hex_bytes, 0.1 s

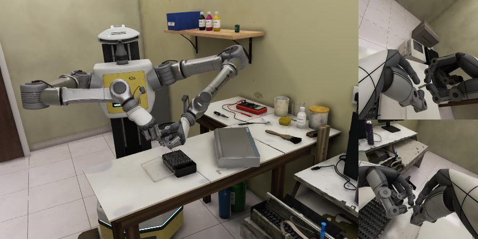R -125 488 1070, 22 96 17, 58 1 -81, 0, tips 19 44 122, 20 60 124, 7 48 70, -11 45 62. L -112 499 1082, -95 23 -22, -30 -37 88, 5, tips 17 -35 123, 18 -66 124, 7 -48 77, -11 -43 71. Base. Camera 649, -2 36 93, 100 6 0

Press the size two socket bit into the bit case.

800800800800800800FFF8008008008008008008008008008008008007FE7F879F800800800F31800800800800800800800800800800800800800800800
